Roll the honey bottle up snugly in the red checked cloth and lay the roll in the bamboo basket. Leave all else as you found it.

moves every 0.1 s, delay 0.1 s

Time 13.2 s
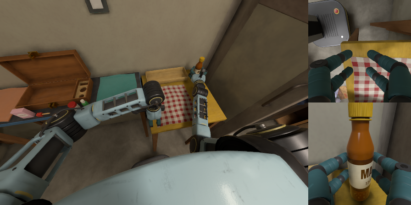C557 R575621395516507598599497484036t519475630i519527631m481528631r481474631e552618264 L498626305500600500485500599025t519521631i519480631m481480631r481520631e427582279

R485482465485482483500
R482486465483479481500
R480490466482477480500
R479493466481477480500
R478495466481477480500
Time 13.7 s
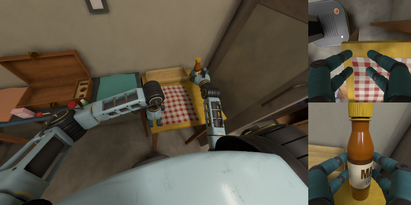C557 R570617383498526597596475509036t519475630i519527631m481528631r481474631e568617255 L498626305500600500485500599025t519521631i519480631m481480631r481520631e427582279

R478496466481477480500
R477498466481477480500e552473505
R477499467481477480500
R477500468481477480500
R477500468481477480500
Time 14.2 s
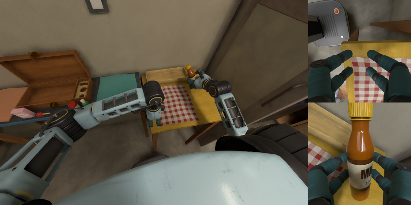C557 R560617369480554582578457547036t519475630i519527631m481527631r481474631e590608253 L498626305500600500485500599025t519521631i519480631m481480631r481520631e427582279

R477501468481477479500
R477502469481477479500
R477503469481477479500
R477504469480478480500
R477505469480478480500
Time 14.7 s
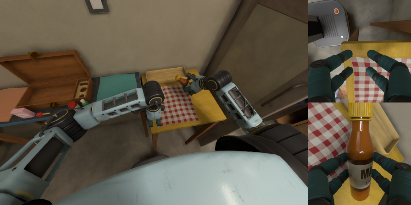C557 R550619356477579557544456579036t519475630i519527631m481527631r481474631e602598263 L498626305500600500485500599025t519521631i519480631m481480631r481520631e427582279

R478507469480478480500
R478508470481478480500
R478510471481478480500
R477513470482479480500
R477518471484482483500e479500531
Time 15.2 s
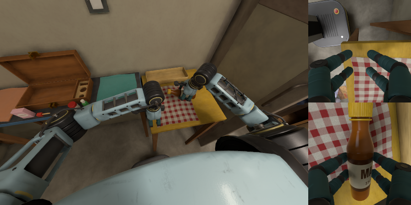C557 R541623343490596527506474596036t519475630i519527631m481528631r481474631e601592279 L498626305500600500485500599025t519521631i519480631m481480631r481520631e427582279

R478524473488486487500e483502520
R482527478492491492500e489504509
R489525485
R494519491
R497512496
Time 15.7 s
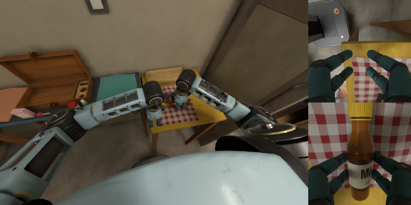C557 R534633333504599510484491598036t519475630i519527631m481528631r481474631e594594287 L498626305500600500485500599025t519521631i519480631m481480631r481520631e427582279

R499506498
hold
hold
hold
R500501499t500511497i500483495m500483495r500517495
Rt500499500i500501500m500501500r500499500
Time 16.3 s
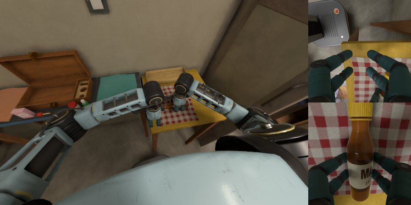C557 R533637333504599510484491598037t519475630i519528631m481528631r481474631e594595286 L498626305500600500485500599025t519521631i519480631m481480631r481520631e427582280

Rt500498500i500502500m500502500r500498500
Rt500496500i500504500m500504500r500496500
Rt500490500i500509500m500509500r500490500
Rt500490500r500490500
R499499499i500505500m500505500r500493500
Rt500498500m500501500
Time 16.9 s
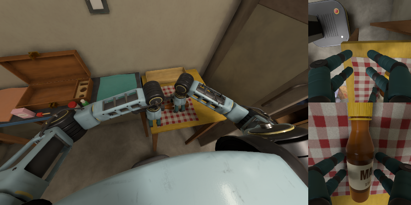C557 R533637333504599509484491598057t519464631i519537631m481537631r481464631e594595286 L498626305500600500485500599025t519521631i519480631m481480631r481520631e427582279

hold
R499498499
R500496499
R500492499
R502485498
R505479498500500501500
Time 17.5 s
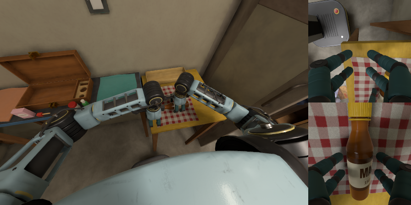C557 R533636333504599509484491598058t519463631i519537631m481537631r481463631e594594286 L498626305500600500485500599025t519521631i519480631m481480631r481520631e427582279

R513475497500500502500e517480503
R524475496499500503500e529470498
R530478495498500503500
R529484495498500503500
R520489496498500502500
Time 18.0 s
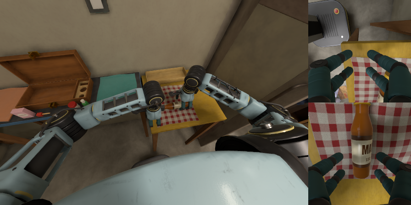C557 R542626331500600508484492598058t519463631i519537631m481537631r481463631e604584285 L498626305500600500485500599025t519521631i519480631m481480631r481520631e427582280

R511494498
hold
hold
hold
hold
hold
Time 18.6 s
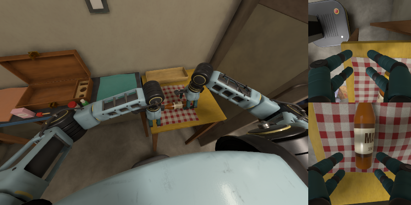C557 R545624331499600507484493598058t519463631i519537631m481537631r481463631e607581283 L498626305500600500485500599025t519521631i519480631m481480631r481520631e427582280

R502500495499500500500t500506500i500494500m500494500r500506500 L504501499
R505501490t500512500i500488500m500488500r500512500 L509502500
R509503483497500500500t500512500i500488500m500488500r500512500 L518504501
R513504478496501500500t500510500i500488500m500489500r500511500 L525506502
R515506475495501500500t500505499i500491498m500491498r500509498 L528507503
R514508474496500499500t500503500i500496500m500496500r500504500 L528509503
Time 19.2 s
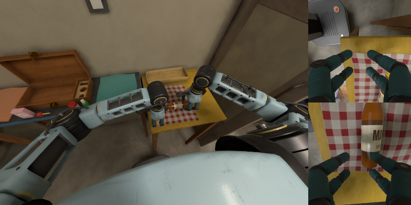C557 R548625327499600505484495599033t519476631i519525631m481525631r481474631e610577280 L503627306500600500485500599025t519521631i519480631m481480631r481520631e432582280

R511512475497500499500t500505499i500492498m500491498r500509498 L524510503
R507515476t500512497i500482494m500482494r500518494 L520512502
R504517479498500500500t500501500i500497499m500497499r500503499 L516513502
R503518481t500496502i500506502m500506502r500494502 L513513501
R502518486 L509513500
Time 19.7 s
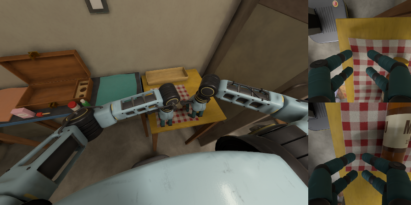C557 R552631316500600500485499599012t519484629i519512628m481512628r481488628e616566275 L514632307500600499485501599025t519521631i519479631m481480631r481520631e443582281

R501516490 L505513500
R500514495m500503501r500497501 L502513500
R499512497 L500512499
R500510499 L500510499
R500507499 L499507499
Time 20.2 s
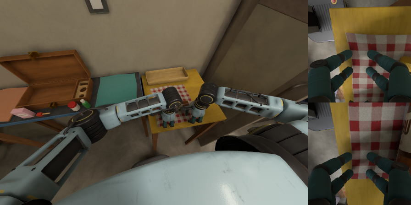C557 R552637313499600500485500599025t519479631i519520631m481520631r481480631e616567274 L516637308500600500485500599025t519521631i519479631m481480631r481520631e444584280

hold
L499502499
Lr500501501
Rt500499500m500501501
Rr500499500 Lt500500501
Ri500501501
Rt500505500i500496500m500496500r500505500 Lt500496500i500504500m500504500r500496500
Lt500495500
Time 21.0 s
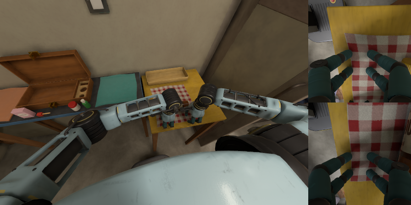C557 R553639314500600500485500599025t519479631i519520631m481520631r481479631e616568274 L516639308500600500485500599025t519521631i519479631m481479631r481520631e444584280

Rt500505500i500495500m500496500 Lt500495500r500495500
Rt500505500i500495500m500496500r500505500 Lt500495500i500504500m500504500r500496500
Rt500505500m500496500r500505500 Lt500495500i500504500m500504500r500496500
Rt500505500i500495500r500505500 Lt500495500r500496500
Rt500505500i500495500m500496501r500505500 Lt500496500i500504500m500504500r500496500
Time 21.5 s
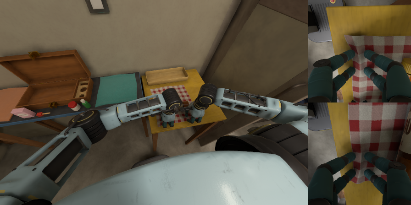C557 R553639314499600500485500599013t519486631i519516631m481516631r481485631e616568274 L516639308500600501485499599013t519514631i519485631m481485631r481516631e444584280

Rt500505500i500495500r500505500 Lt500496500i500504500m500504500r500496500
Rt500505500i500495500m500496500r500505500 Lt500496500i500504500m500504500r500496500
Rt500505500i500495500m500496500r500505500 Lt500496500i500504500m500504500r500496500
Rt500505500i500495500m500496500r500505500 Lt500496500i500504500m500504500r500499500
Rt500506500i500495500m500496500r500505500 Lt500496500i500504500m500504500r500502500
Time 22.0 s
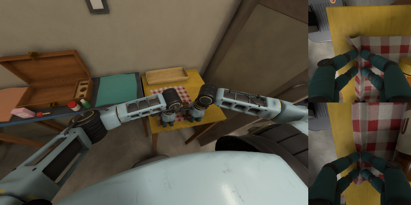C557 R553639314499600500485500599000t519494631i519511631m481510631r481493631e616568274 L516639308500600500485500599001t518508631i519490631m481491631r481510631e444584280

Ri500499499m500495500r500505500 Lt500501500i500504500m500504500
Ri500499499r500506500 Lt500501500i500505500m500504500
Rt500504498i500496499m500498499r500504499 L499503499500499500500i500506500m500504501
R500504499t500511495i500483494m500486494r500514493 Li500506500m500504501
Rt500518490i500472486m500474486r500525485 L499503500i500502499m500501500
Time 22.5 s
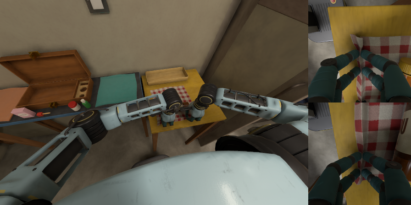C557 R553638314500600500485500599000t519497632i519513632m481511632r481495632e616568275 L516639308500600500485500599000t518509631i519493632m481496631r481513631e445584281

Rt500523485i500465478m500467479r500532477 L499503500500500500500t500490496i500514493m500512493r500487495
Lt500482491i500524485m500522485r500476488
Lt500478488i500531479m500529479r500469482
R500503499 L499502500
R500502500 L499501500
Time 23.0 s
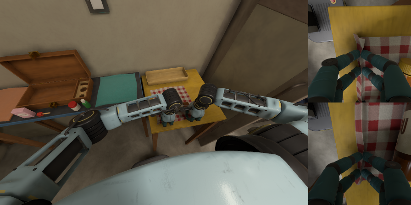C557 R553639314499600500485500599000t518497631i519512632m481510632r481495632e616568275 L516639308500600500485500599000t518508631i519494631m481497631r481512630e445584281

R500498501 L499497501
R499493502 L499492502
R499485504 L498484504
R498477506 L498476506
R498472510 L497472510
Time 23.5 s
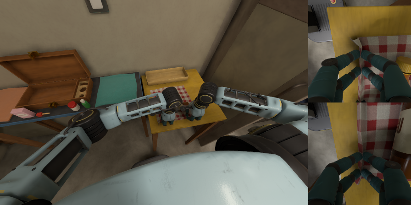C557 R552636314499600500485500599000t518497631i519512632m481510632r481495632e616567275 L515636309500600500485500599000t518508631i519494631m481497631r481511630e444582281

R497471517 L497472516
R496475523 L496475523
R495480528 L495480529
R494488532 L494487532
R493495534 L493494534
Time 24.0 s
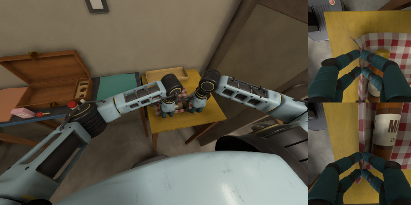C557 R551626323499600499485501599000t518497631i519512632m481510632r481496632e612574279 L514626318500600500485500599000t518508631i519494631m481497631r481511630e446576284

R493502534 L493502534
R493507533 L493507534
R494510530 L495510530
R495510523 L495510524
R497508515 L497508515
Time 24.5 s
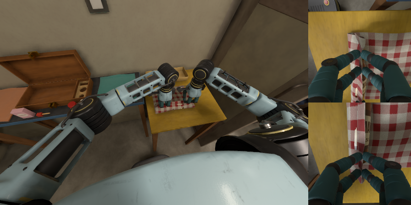C557 R549627336499600499485501599000t518498631i519512632m481510632r481496632e605582285 L512627330500600499485501599000t518508631i519494631m481497631r481511630e451572284

hold
hold
L499500500
hold
hold
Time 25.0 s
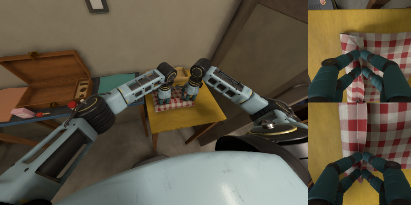C557 R548628341499600500485500599000t518498631i519512632m481510632r481496632e602584287 L512629335500600500485500599000t518508631i519494631m481497631r481511630e454571284

hold
Rt500519488i500468480m500470481r500528480 Lt500481489i500528481m500526481r500473484
Rt500507495i500481490m500483491r500514490 Lt500492495i500515491m500512491r500484492
Rt500490499i500499497m500501498r500494498 Lt500505499i500496498m500493498r500500499
Rt500484500i500507499m500509499r500486499 Lt500511501i500487500m500485500r500508501
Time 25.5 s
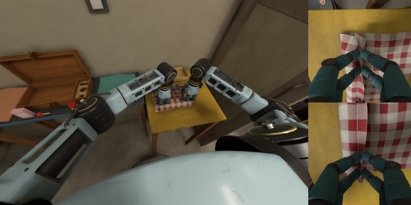C557 R548628341499600500485500599000t518497631i519512632m481510631r481495631e602584287 L511629335500600500485500599000t518508630i519494631m481496631r481511630e454571284

R500501499t500483501i500509500m500511500r500485500 Lt500512502i500486501m500484501r500510502
Rt500484502r500489501 Lt500508501i500489501m500488501
Rt500487502m500504501r500496501 Lt500502500i500496500m500495500r500503500
Ri500501500 Li500499500m500499500
R500503499501500500500 Lm500501500
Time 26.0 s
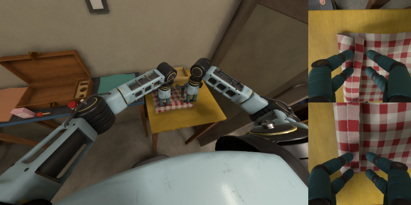C557 R548628341499600500485500599023t518480630i519519631m481519631r481480631e602584288 L511629335500600500485500599023t518520631i519481631m481480631r481519631e454571284

R500503500502500500500t501496502 L499500501501500500500
R500503501504500500500 L499500502502500500500
R500503503505500500500t501498502 L499500503504500501500
R499503504507500500500t500499502 L499499504506500501500
R499502505508500500500t500499502 L498499505507500501500
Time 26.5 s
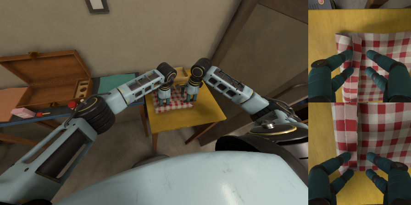C557 R548628342498600503485497599025t519478631i519519631m481520631r481481631e603583287 L511629336500600503485497599023t518519631i519481631m481481631r481519631e453571285

R499497504509500501500t500498502 L498495505507500501500
R499488503509501501500t500497502 L498489504507500501500
R499480503511503504500 L496480502508500501500
R498477504513508510500t500501500 L490473499507500501500
R497480506514512516500t500503499 L480469496506500501500e474496504
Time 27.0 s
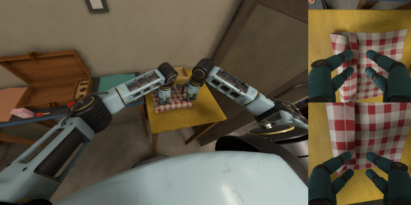C557 R548624344496599515487484598026t519477633i519519631m481520631r481481631e607580284 L510625338498599513485486598023t518519631i519481631m481481631r481519631e449570285

R496485507515516522500e522484471 L469471492
R494490508516519525500e519492464 L459475489
R491493507517520527500t500501499e511508459 L453479486
R490495506517521528500 L449481484
R489496503517521528500 L448483482
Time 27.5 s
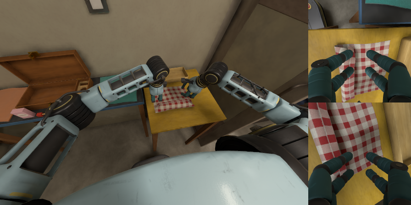C557 R545619348474589538515465593023t519481632i519519631m481520631r481481631e613577273 L498615335498598518485482597023t518519631i519481631m481481631r481519631e435570286

R489498500517521528500 L448485481
R489500495518522528500 L449487481
R489502491518522528500 L453489482
R490503487518522528500 L462491485
R492504485517522528500 L473494489
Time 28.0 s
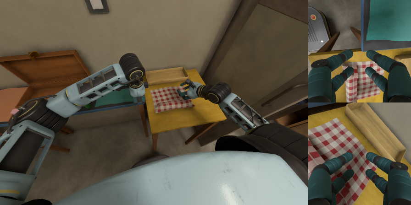C557 R541618349459562567557460572022t519481631i519519631m481520631r481481631e606594249 L478609329498598518485481597023t518519631i519481631m481481631r481519631e414570281

R493505483517521528500 L485497494
R494505483517521528500
R495505483518521528500
R496505482517521528500
R497506480517521527500 L499500499
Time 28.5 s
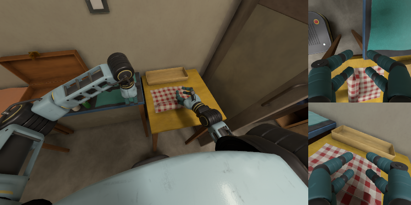C557 R539619344465527590588476541022t519481631i519519631m481520631r481481631e582604221 L471607326497598517485482597023t518519631i519481631m481481631r481519631e409570279

R497506479514518523500
R498506480511513517500
R498504484507508511500
hold
R499501495
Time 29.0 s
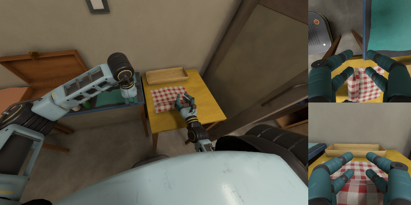C557 R539621336484501599599498516022t519481631i519519631m481520631r481481631e564602209 L471607326497598517485483597023t518519631i519481631m481481631r481519631e409570279

hold
R500500499
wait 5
R501500500
hold
hold
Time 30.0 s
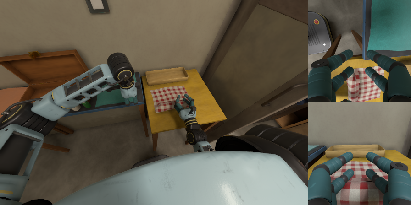C557 R539621335485500599599500515022t519481631i519519631m481520631r481481631e563602209 L471607326497598517485482597023t518519631i519481631m481481631r481519631e409570279

R500499499
hold
R500500498t500496500i500504500m500504500r500496500
R500503495
R500506492m500503500
R500509494
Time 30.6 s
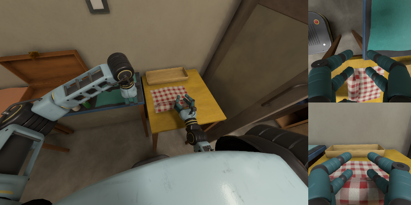C557 R539622335485500599599500515029t519478631i519522631m481523631r481478631e563601208 L471607326497598517485482597023t518519631i519481631m481481631r481519631e409570279

R499510498
R498508511
R496505523
R494502534
R493501539
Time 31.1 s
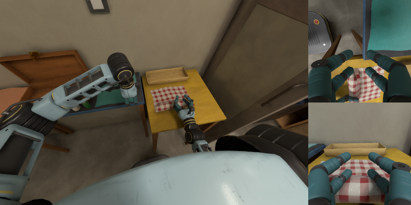C557 R538625340485499599599500515030t519477631i519523631m481523631r481477631e562605214 L471607327497598517485482597023t518519631i519481631m481481631r481519631e409570279

R493501541
R493501542
R493501542
R493502543r500500499
R493502543m500499499
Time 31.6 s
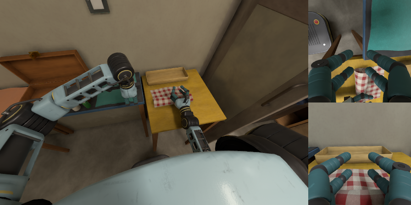C557 R536624356485500599599500515030t519477631i519523631m481524631r481477631e558613226 L471607327497598517485482597023t518519631i519481631m481481631r481519631e409570279

R493502542
R493502538
R494502533r500499500
R496498519
R499494503
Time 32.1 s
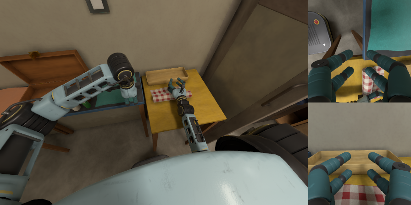C557 R533624373484501599599500516030t519477631i519523631m481523630r481477630e553618243 L471607326497598517485482597023t518519631i519481631m481481631r481519631e409570278

R503491480r500499501
R506491460m500500501r500500501
R508495449
R508501449
R506506465
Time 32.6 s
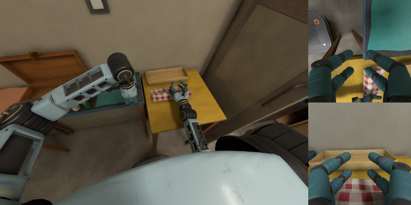C557 R535622361485500599599500515030t519477631i519523631m481523631r481477631e554616233 L471607326497598517485482597023t518519631i519481631m481481631r481519631e409570278

R502508485
R498507508
R496504524
R494501535
R494501540m500501500
